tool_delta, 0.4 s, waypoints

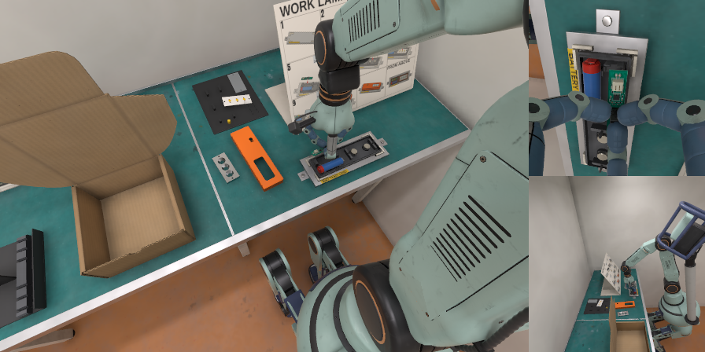R 151 490 327, 11 99 -13, 4 13 99, 7, tips 0 -14 133, 7 5 133, -10 6 132. Base. Head -25 63. Camera 547, 0 89 45, 100 0 0

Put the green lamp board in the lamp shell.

R490500519501499499496t500502498i499499500m502498499 B500500500
